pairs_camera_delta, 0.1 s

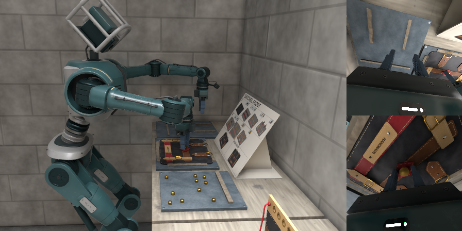R 55 142 1390, -2 96 27, 44 -24 86, 36. L 158 -30 1640, -2 96 26, 6 26 -96, 48. Base. Camera 539, 2 -96 -27

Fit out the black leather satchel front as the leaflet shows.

R: position x=+0 y=+0 z=+0 rotation rx=+0.5 ry=-28.8 rz=-8.1 | L: rotation rx=+0.0 ry=-0.1 rz=+0.1 | base forward=+0 left=+0 turn_left=+0.0
